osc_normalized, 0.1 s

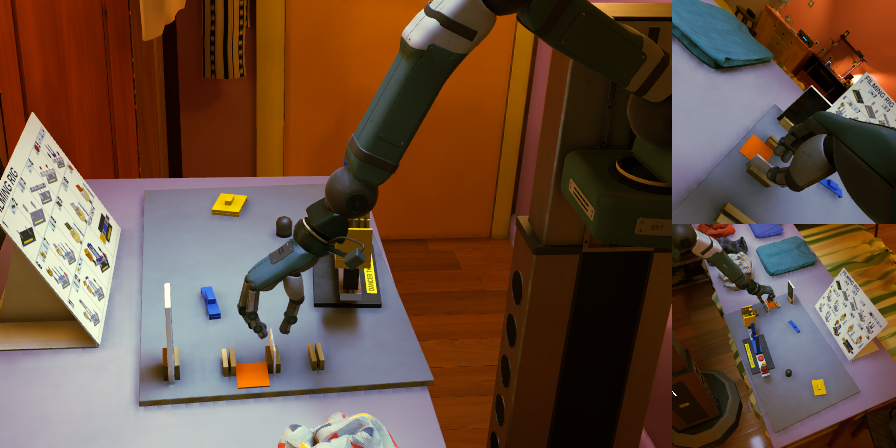R 127 -579 83, 2 0 -100, 6 -100 0, 18, tips 15 30 125, 24 63 125, 6 63 125. Base. Camera 1336 -639 885, -88 11 -46, 10 99 4

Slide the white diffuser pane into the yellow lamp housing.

[0.000, 0.000, -0.023, 0.000, 0.000, 0.000, 0.63, 0.000, 0.000, 0.000, 0.000, 0.000, 0.000, 0.000, 0.000, 0.000, 0.000, 0.000, 0.000]
